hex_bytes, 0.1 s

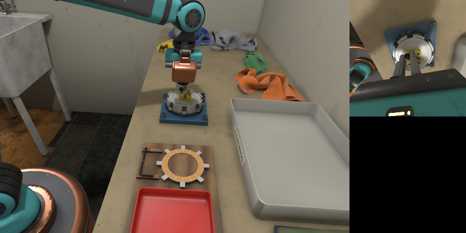R 36 365 650, 0 100 0, 100 0 0, 14. Camera 460, 2 61 79, 100 -4 0

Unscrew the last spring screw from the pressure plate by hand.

80080180080E7F670DE04
